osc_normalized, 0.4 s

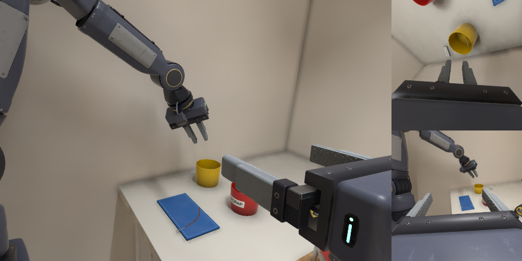R 451 -72 288, -6 99 -10, 100 6 -2, 110. L 560 389 157, 53 20 -83, -78 50 -38, 24. Camera 277 -252 384, 37 88 -28, 93 -37 6

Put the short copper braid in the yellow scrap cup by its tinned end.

[0.000, -0.001, 0.000, 0.000, 0.000, 0.000, -1.00, -0.040, -0.018, 0.078, 0.002, -0.004, -0.004, -0.66]
